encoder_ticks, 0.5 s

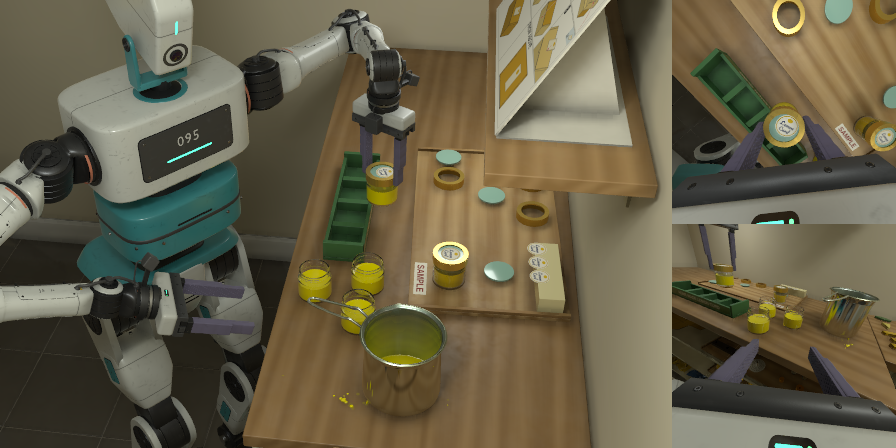R joints 68 70 -113 139 -41 -14 -84, 339 -41 69, 41 84 -34, 90 -44 1, 92. L joints 98 103 -82 136 100 -102 -45, 254 405 137, 1 0 -100, 98 20 1, 70. Torso joints 368. Base. Camera 1451 -752 1290, -60 51 -61, 66 75 -1
2820,2841,758,3628,1579,1890,1088,92,3169,3225,1112,3593,3183,884,1533,70,368,0,0,2048

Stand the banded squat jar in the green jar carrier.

2819,2841,759,3628,1578,1890,1088,92,3169,3225,1113,3592,3185,882,1534,61,368,0,0,2070
